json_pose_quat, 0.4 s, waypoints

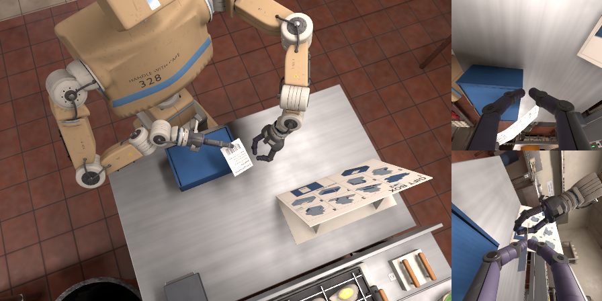R 393 26 1004, 69 69 -24, 37 -5 93, 0, tips 0 -5 145, 0 6 146. L 469 95 954, -6 -42 -91, 99 -12 0, 5, tips 0 11 146, 0 -10 147. Base. Camera 669 -234 2081, -24 21 -95, 63 77 1
{"right": {"position": [0.393, 0.026, 1.004], "rotation": [0.147, 0.407, 0.674, 0.598], "gripper": 0.000, "thumb": [0.000, -0.005, 0.145], "index": [0.000, 0.006, 0.146]}, "left": {"position": [0.469, 0.095, 0.954], "rotation": [0.143, 0.732, 0.646, -0.164], "gripper": 0.005, "thumb": [0.000, 0.011, 0.146], "index": [0.000, -0.010, 0.147]}, "base": [0.000, 0.000, 0.000]}

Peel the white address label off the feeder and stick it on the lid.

{"right": {"position": [0.397, 0.028, 1.003], "rotation": [0.147, 0.408, 0.675, 0.597], "thumb": [0.000, 0.014, 0.134], "index": [0.000, -0.022, 0.129]}, "left": {"position": [0.471, 0.097, 0.952], "rotation": [0.143, 0.731, 0.646, -0.166], "thumb": [0.000, 0.012, 0.146]}, "base": [-0.010, -0.004, -0.020]}
